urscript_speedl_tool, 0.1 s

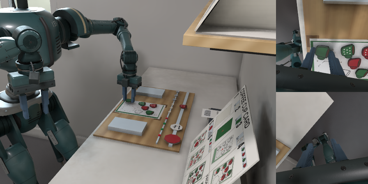R -281 368 695, -1 100 0, -78 -1 -63, 45. L -28 557 1212, 0 100 0, 88 0 -48, 34. Base. Camera 588, 1 39 92, 100 -3 0

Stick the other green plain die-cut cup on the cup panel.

speedl(in_tool([0.000, 0.000, 0.000, 0.00, 0.00, 0.00]), a=5) # right
rq_move(151) # right
speedl(in_tool([0.001, 0.004, 0.035, 0.00, 0.00, 0.00]), a=5) # left
rq_move(187) # left
set_base([0.000, 0.000, 0.00])
